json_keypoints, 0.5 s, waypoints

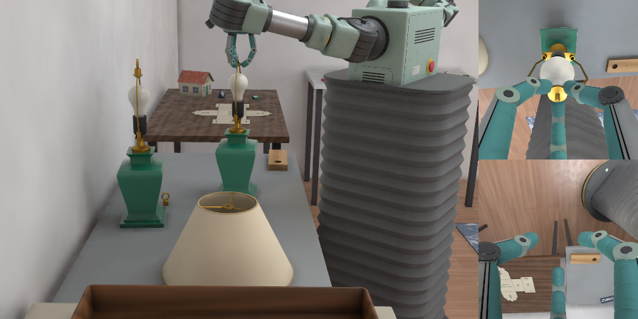R 290 -429 1172, 0 0 -100, -9 100 0, 56, tips 0 -36 146, 31 18 146, -31 18 146. L 400 279 1149, 0 1 -100, 88 -48 -1, 17, tips 0 16 145, 15 -8 145, -14 -8 145. Base. Camera -739 1732 1421, 59 -75 -30, -79 -62 1
{"right": {"points": [290.2, -428.9, 1292.1, 293.2, -466.8, 1172.2, 286.7, -391.5, 1172.1], "thumb": [0.0, -35.9, 146.3], "index": [31.1, 17.9, 146.4], "middle": [-30.8, 17.9, 146.3]}, "left": {"points": [400.4, 277.6, 1268.8, 416.1, 270.3, 1148.6, 383.9, 287.8, 1148.9], "thumb": [0.0, 15.5, 145.3], "index": [15.0, -8.1, 145.5], "middle": [-14.2, -8.2, 145.2]}, "base": [0.0, 0.0, 0.000]}

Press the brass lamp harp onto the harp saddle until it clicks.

{"right": {"points": [290.7, -428.7, 1292.1, 293.6, -466.6, 1172.2, 287.1, -391.2, 1172.1], "thumb": [0.0, -36.0, 146.3], "index": [31.2, 17.9, 146.4], "middle": [-30.9, 18.1, 146.2]}, "left": {"points": [400.6, 277.9, 1267.5, 418.7, 269.6, 1147.4, 382.4, 289.1, 1147.6], "thumb": [1.0, -11.5, 128.4], "index": [-19.8, 11.9, 114.8], "middle": [18.2, 11.2, 118.3]}}
